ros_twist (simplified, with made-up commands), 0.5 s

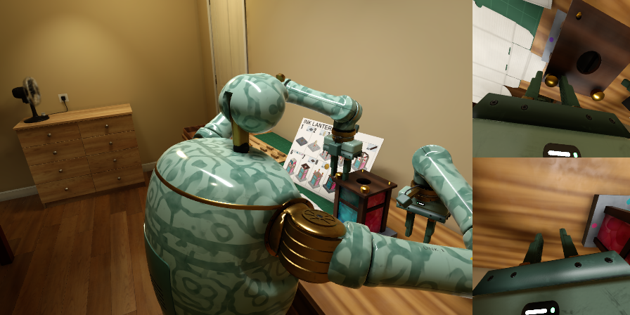R 496 -221 141, 0 -2 -100, -16 99 -2, 33. L 486 38 223, -1 0 -100, 5 -100 0, 34. Base. Camera -220 -542 660, 45 80 -39, 86 -51 -6

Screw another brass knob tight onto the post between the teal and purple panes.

right_twist: {linear: {x: 0.000, y: 0.000, z: 0.000}, angular: {x: 0.00, y: 0.00, z: 0.00}}
right_gripper: {position: 0.033}
left_twist: {linear: {x: -0.001, y: 0.001, z: -0.001}, angular: {x: 0.02, y: -0.02, z: 1.14}}
left_gripper: {position: 0.016}
cmd_vel: {linear: {x: 0.000, y: 0.000}, angular: {z: 0.000}}
